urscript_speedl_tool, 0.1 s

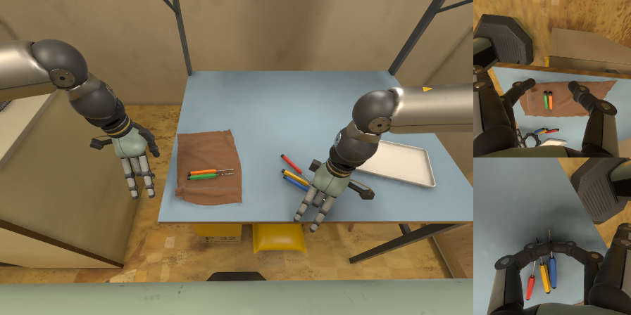R 233 571 259, -3 100 -5, -56 -6 -82, 0, tips 0 -9 129, 23 99 132, 0 5 131, -23 99 133. L -235 504 331, 18 98 0, -3 0 100, 54, tips 0 36 145, 23 -101 131, 0 -36 147, -23 -102 129. Base. Camera 575, 0 82 57, 100 0 0

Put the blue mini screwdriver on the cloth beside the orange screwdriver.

speedl(in_tool([0.000, 0.001, -0.004, 0.00, 0.00, 0.00]), a=5) # right
rq_move(255) # right
set_thumb([0.000, 0.000, 0.000]) # right
set_index([0.000, -0.009, 0.007]) # right
set_middle([0.000, 0.000, 0.000]) # right
set_ring([0.000, -0.028, 0.023]) # right
speedl(in_tool([0.000, 0.000, 0.000, 0.00, 0.00, 0.00]), a=5) # left
rq_move(145) # left
set_thumb([0.000, 0.000, 0.000]) # left
set_index([0.000, 0.000, 0.000]) # left
set_middle([0.000, 0.000, 0.000]) # left
set_ring([0.000, 0.000, 0.000]) # left
set_base([0.000, 0.000, 0.00])
